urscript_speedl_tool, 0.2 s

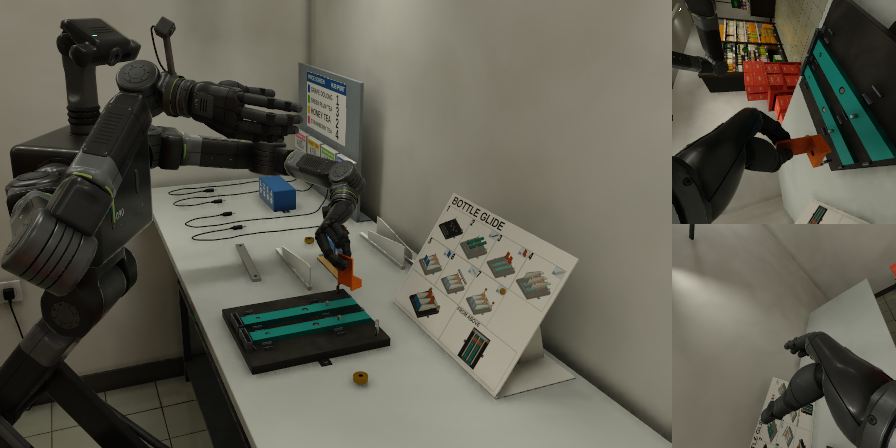R -85 175 1020, 90 11 43, 42 8 -90, 96, tips 15 -12 123, 21 106 124, 4 106 125, -13 107 122, -28 104 102. L 30 567 1285, 44 67 -60, 78 4 62, 0, tips 15 -42 124, 23 -56 125, 6 -55 125, -10 -43 56, -22 -42 51. Base. Camera 721, 1 35 94, 100 -2 0

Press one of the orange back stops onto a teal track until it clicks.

speedl(in_tool([0.000, 0.000, -0.002, 0.00, 0.00, 0.00]), a=5) # right
rq_move(0) # right
set_thumb([0.000, 0.000, 0.000]) # right
set_index([0.000, 0.000, 0.000]) # right
set_middle([0.000, 0.000, 0.000]) # right
set_ring([0.000, 0.000, 0.000]) # right
set_little([0.000, 0.000, 0.000]) # right
speedl(in_tool([0.009, -0.107, 0.062, 0.58, 0.04, 0.58]), a=5) # left
rq_move(254) # left
set_thumb([0.000, 0.000, 0.000]) # left
set_index([0.000, 0.000, 0.000]) # left
set_middle([0.000, 0.000, 0.000]) # left
set_ring([0.000, 0.000, 0.000]) # left
set_little([0.000, 0.000, 0.000]) # left
set_base([0.000, 0.000, 0.00])
